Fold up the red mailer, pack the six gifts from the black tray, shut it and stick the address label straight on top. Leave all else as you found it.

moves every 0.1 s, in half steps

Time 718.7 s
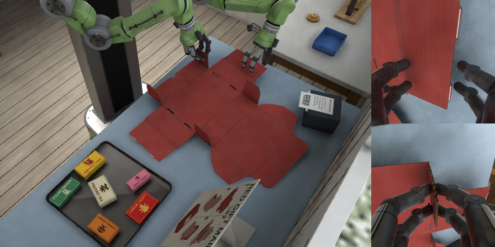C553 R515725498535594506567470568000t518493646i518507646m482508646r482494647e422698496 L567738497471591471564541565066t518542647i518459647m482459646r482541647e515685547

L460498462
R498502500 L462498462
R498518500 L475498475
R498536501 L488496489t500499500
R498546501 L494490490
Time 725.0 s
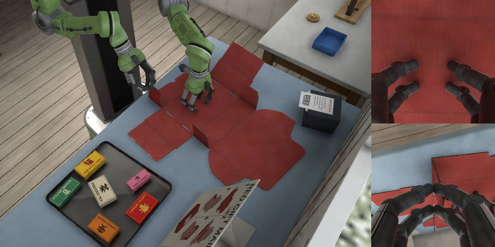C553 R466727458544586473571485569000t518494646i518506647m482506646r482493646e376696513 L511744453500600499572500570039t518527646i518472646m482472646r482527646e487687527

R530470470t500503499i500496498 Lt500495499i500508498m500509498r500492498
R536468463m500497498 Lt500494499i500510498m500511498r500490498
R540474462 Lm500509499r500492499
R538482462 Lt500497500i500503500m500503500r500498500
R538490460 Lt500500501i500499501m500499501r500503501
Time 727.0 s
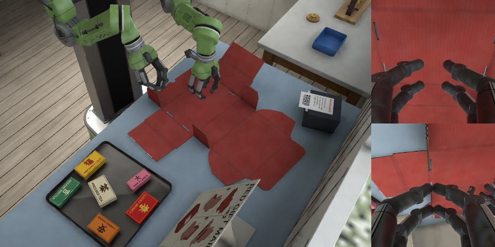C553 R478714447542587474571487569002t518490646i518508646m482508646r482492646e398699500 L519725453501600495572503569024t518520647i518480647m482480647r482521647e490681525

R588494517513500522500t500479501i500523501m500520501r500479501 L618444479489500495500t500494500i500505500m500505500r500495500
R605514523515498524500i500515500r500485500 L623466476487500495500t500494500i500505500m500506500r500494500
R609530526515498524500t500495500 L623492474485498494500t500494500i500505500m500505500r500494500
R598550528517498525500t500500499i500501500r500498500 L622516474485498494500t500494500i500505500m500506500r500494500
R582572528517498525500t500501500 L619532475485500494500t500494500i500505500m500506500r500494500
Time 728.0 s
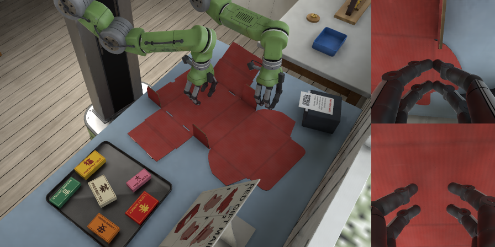C553 R514739457502600499572500569042t518471647i518529647m482528647r482472647e441690483 L572732443507596474571513569000t518505647i518493647m482494647r482506647e516673517

R503518505 L494520517t500492496i500511495m500512494r500488494
Lt500496499i500505498m500506498r500494498
Lt500497499i500504498m500505498
L496500499t500497498i500504498m500505497r500495497
Lt500498498i500503498m500504497r500496497
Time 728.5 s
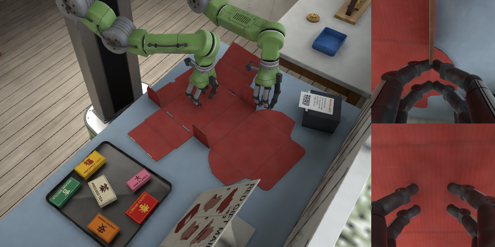C553 R515741458500600500572500569040t518472647i518528647m482528647r482472647e443690483 L572734444508596472571514569000t518505647i518492647m482494647r482506647e515676520

Lt500497498i500505498m500505497r500495497
L496498501
Lm500505498
L496498499
Li500504498
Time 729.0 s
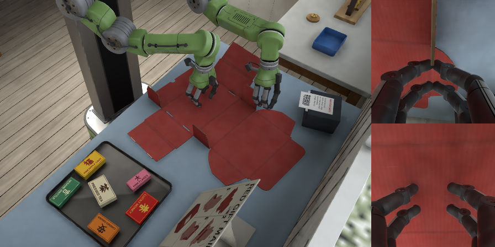C553 R515741458500600500572500569040t518472647i518528647m482528647r482472647e443690483 L571734444508596472571514569000t518505646i518493646m482494646r482506646e515676520

Lr500495498
R498496500t500503500i500496500m500497500r500504500 L498496501
R498476501499500498500t500505500i500494500m500495500r500506500 L500480498
R498450501496500493500t500505500i500494500m500495500r500506500 L505460495502500500500t500498498m500504498r500496498
R498426501494500490500t500505500i500494500m500495500r500506500 L509438490504500501500t500504499i500498499m500497499r500503499
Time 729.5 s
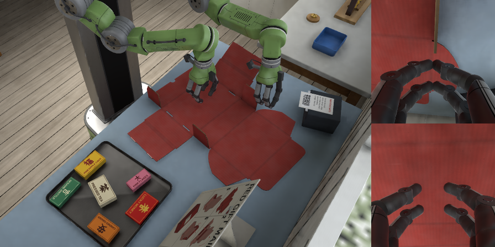C553 R515735458503600498572499569029t518477647i518523647m482524647r482478647e442690483 L572730443508596473571513569000t518506646i518493646m482494646r482506646e515674519

R496416501494500490500t500505500i500494500m500495500r500506500 L502428490506500501500t500516501i500486501m500485501r500515501
R489410502493502488500t500505500i500494500m500495500r500506500 L484422500506502501500t500521501i500479501m500478501r500522501
R479416503493502488500t500505500i500494500m500495500r500506500 L461426515506502501500t500518501i500482501m500481501r500519501
R454432503491502486500t500505500i500494500m500495500r500506500 L440440529506500501500t500509500
R429454504491500486500t500505500i500494500m500495500r500506500 L425454538508500502500
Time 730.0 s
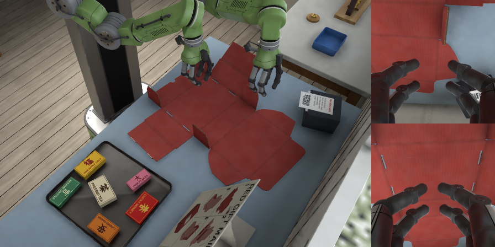C553 R509715458515598491573495569012t518485647i518514647m482516647r482487647e436688485 L565712446507597477571511569040t518528647i518472647m482471647r482529647e513670518

R412476506491500486500t500505500i500494500m500494500r500506500 L418462542509500504500i500499500m500499500r500501500
R408490505491502486500t500505500i500494500m500494500r500506500e449518515 L418464540509500504500e459498525
R406498504491502486500t500505500i500494500m500494500r500506500 L421466539509500504500e459492525
R406500504489502485500t500505500i500495499m500494499r500505499 L421470539509502504500m500501500e459492525
R404502506489502485500t500505500m500494499 L417480536509502504500t500499500i500501500r500499500
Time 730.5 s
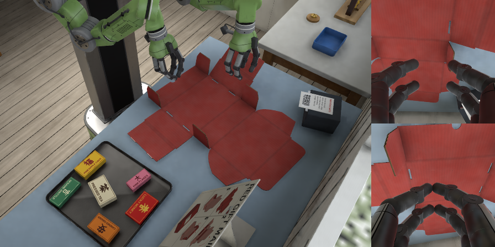C553 R487712459529594483572491568000t518493647i518507647m482508647r482494647e413697492 L545704457505598483572508569041t518529647i518471647m482471647r482529647e502672525

R406500506491502487500t500503498i500493497m500494498r500506497 L411494526510502502500
R406506504491502487500t500505497i500490496m500492497r500509496 L413520510512500503500
R413514504493502488500t500504498i500492497m500494497r500507497 L418542497511500505500
R431536504493500488500m500494498 L423556488509500504500
R454556503492500490500r500506498 L428560483507502504500
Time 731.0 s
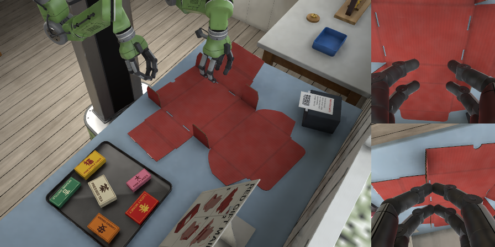C553 R466717460539589476571487569000t518493647i518505647m482507647r482495647e386701505 L524712457503600491572504570039t518528647i518472647m482472647r482528647e492676528

R476560505494502490500 L432564484507502504500
R491548504496502491500 L438566485505500503500
R497528503t500503498i500494497m500495497 L449572490506500501500
R499510504499500498500 L466574494506500501500
Rr500506497 L482570498503500503500
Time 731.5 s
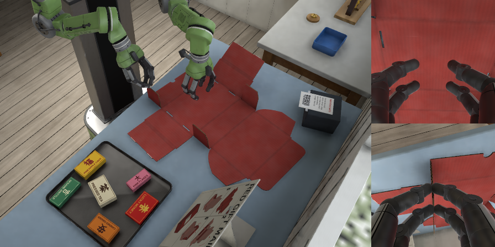C553 R464725460543586473571485569000t518493646i518505647m482508646r482495647e375699512 L511730454501600498572501570039t518528647i518472647m482472647r482528647e487683527

Ri500495498m500495498 L494562501503500503500
Rm500495498r500505498e491482504 L500552502
L500540502502500500500
Rt500503499m500495498 L500520502
hold
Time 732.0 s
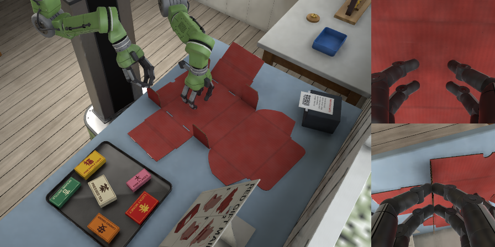C553 R464725460543586473571485569000t518492646i518505647m482508646r482495647e374698512 L511740454500600500572500570039t518528647i518472647m482472647r482528647e487687527

hold
Rr500504498
Rm500496498
Ri500496498
L501498502
Rt500503498r500504498
L501498504
Rt500502499
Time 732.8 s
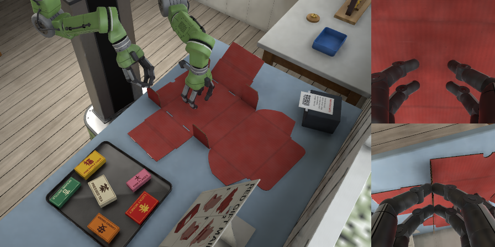C553 R464725460544586473571485569000t518492646i518505647m482508646r482495646e374698512 L511740455500600500572500570039t518528647i518472647m482472647r482528647e487687527

hold
hold
R500508500 L500512502
R502516500 L500526502
R502520500 L500534502
R502516499 L500530502500502500500
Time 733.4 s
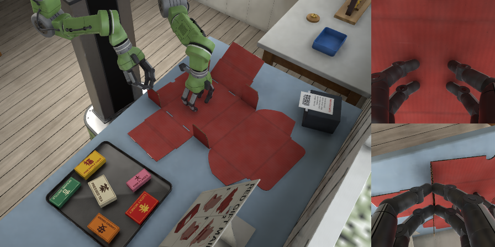C553 R465728460544586473571485569000t518492646i518505646m482507646r482497646e374698513 L511744454500600499572500570039t518528647i518473646m482472647r482529647e487688527

R505508495m500498499 L499526504r500499500
R508504492r500502499
R514498485m500499499r500501499
R519490482m500500499r500500499e525506490 Li500499501
R524482479r500500499e532504485 Lm500499500r500498500e499506506
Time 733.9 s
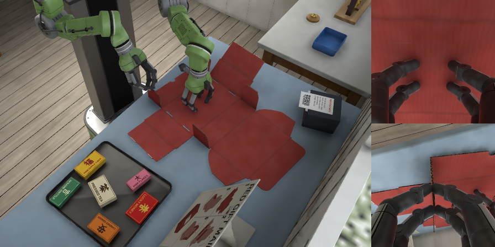C553 R467726458544586473571485569000t518492646i518505646m482508645r482496645e377699512 L511744454501600499572500569039t519528647i518473646m482473646r482529646e487688527

R525478475m500500499r500499499 Li500498501
R528476470
R530476468t500505498i500494497m500495498r500505498 Lr500497500
R525484475m500494498r500507498
R513494487i500494498m500493498
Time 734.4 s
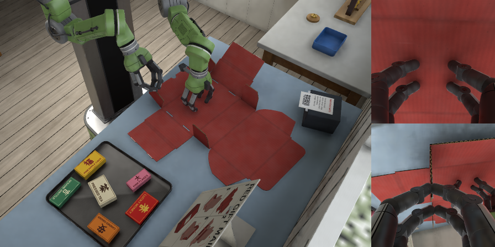C553 R472721452543586473571485569000t519493646i518503645m482508645r482496645e387701507 L511744454501600500572500569039t519528647i518473646m482472646r482529646e487688527

Rt500505498i500493498r500507498 Li500498501m500499501
R505502497498500500500m500492498r500508498
Li500497502
Rt500506498i500492497m500491497r500509497 Lr500497500
R506502491i500493497
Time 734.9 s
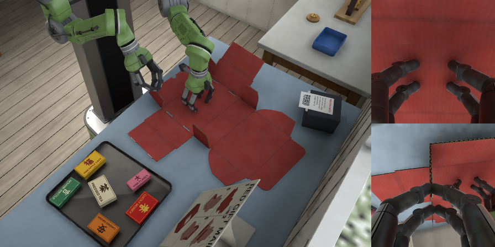C553 R472721452544586473571486569000t519493646i518503646m482508646r482496646e388701506 L511744454501600499572500569039t519528647i518473646m482472646r482529646e487688527

R520496476t500507497i500492496m500490496 Lr500496500
R536492459t499506498i500493497m500491497
R547496450t499506498i500492497r500509496
R549504448i500492497
R549514450m500490496 Li500496502r500498501
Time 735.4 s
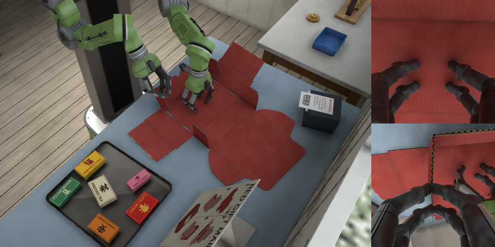C553 R481720442544586473571486569000t518493647i518503646m482508647r482496646e398702500 L511744454500600499572500569039t519528647i518473646m482472646r482527646e487688527

R549522452
R544532455
R536532463
R506508493
R475480525 L499522504t499502500i500493502m500496501r500501501
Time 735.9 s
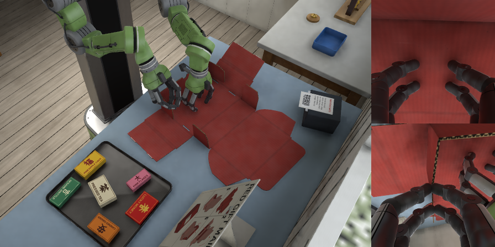C553 R487723436544586473571486569000t518492647i518504646m482508646r482496646e406703494 L511744454500600499572500569039t519528647i518473646m482472647r482527647e487688527

R456470545 L499502504r500502501
R451472550 L501474504t500497500i500500501m500502500r500497500
R454472545 L508432502498500500500t500495500i500505500m500505500r500494500
R464466539m500491496 L523400497492500498500t501495500
R493464529504500507500t500500498i500500498m500498498r500501498 L553400492490498498500t500495500i500507499m500506500r500494500
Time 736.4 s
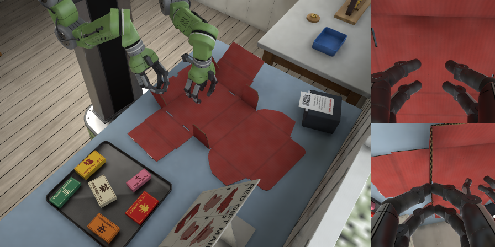C553 R477716446543586473571486569000t518492647i518504646m482508646r482496646e396702501 L515730454501600496572502569032t518524647i518476647m482476647r482522647e488685527

R528468519507498514500t500488499i500514500m500511500r500487500 L586418486490498498500t500495500i500506500m500506500r500494500
R570484515512498519500t500483499i500523500m500519500r500478500 L612436480488500497500t500495500i500506500m500506500r500494500
R599504517513498522500t500483501i500521501m500518501r500479501 L623454476487500495500t500495500i500505500m500506500r500494500
R609522524515498524500 L623480474487498495500t500495500i500506500m500506500r500494500
R605538527514498526500 L622504474487498495500t500495500i500506500m500506500r500494500
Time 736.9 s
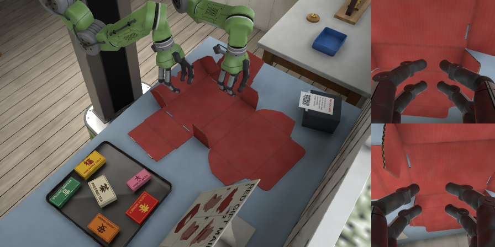C553 R498716451527595483572492568038t518473647i518526646m482526647r482473647e418698489 L544718447503599487571507570015t518515647i518484647m482485647r482513647e501677520

R588562527516498527500i500502500 L619526475485500494500t500495500i500506500m500506500r500494500
R572580526517498525500 L617538475483500494500t500495500i500506500m500506500r500494500
R553586521515498522500 L606548480485498494500t500495500i500506500m500506500r500494500
R539582518514498520500 L587550490487498495500t500495500i500506500m500506500
R527568515512498517500 L550550508487498495500t500495500i500506499m500505499
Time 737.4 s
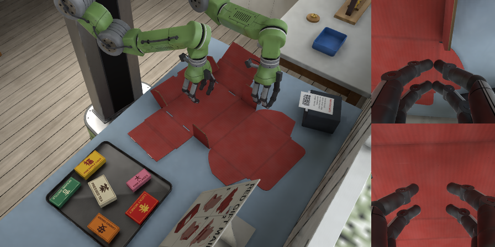C553 R513736456505600496573499569039t518472647i518527646m482527647r482472647e438693484 L571729442506597476571512569000t518507647i518493647m482492647r482506648e515672515

R518552512511498515500 L518546521489498495500t500496498i500508496m500508496r500491496
R506528508506498508500 L497530520493500496500t500486492i500522488m500523487r500477487
Lt500491495i500514493m500515493r500485492
Lt500497499i500505498m500506498r500494497
Lt500498499i500504498
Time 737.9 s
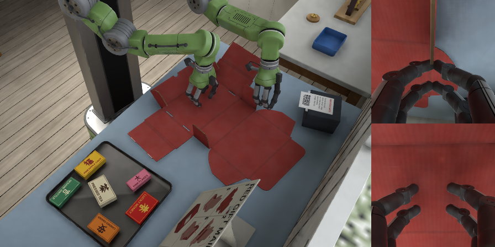C553 R515741458500600500572500570039t518472647i518527646m482527647r482472647e443692482 L571734444508596472571514569000t518507646i518495646m482493647r482505647e515676520

Lt500498499m500506498r500495498
R500500500 Li500504498
L496500501m500505498
Lm500505497
hold
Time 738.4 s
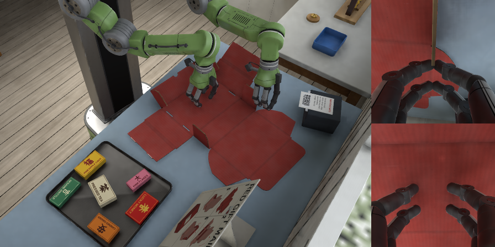C553 R515741457500600500572500570039t518472647i518527646m482527647r482472647e443692482 L571734444508596472571514569000t518507646i518494646m482493646r482506647e515677520

L498498500r500495497
Lm500505498
hold
R498506501 L495500505
R498518501 L489502512t500498499
R498526501 L487504513
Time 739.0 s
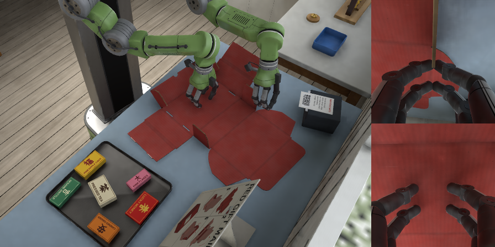C553 R515743457500600500572500570039t518472647i518527646m482527647r482472647e443692483 L570735445508596472571514569000t518507646i518494646m482493646r482506646e514678520

R498530500 Lm500504498
R498530500m500501500 L495496503r500496498
L497494503t500494497i500508496m500510495r500489495
R496530499t500501500i500501501 L494492507t500485493i500520489m500523488r500476487
Rm500502501 L491486510t500477486i500531479m500534477r500465476
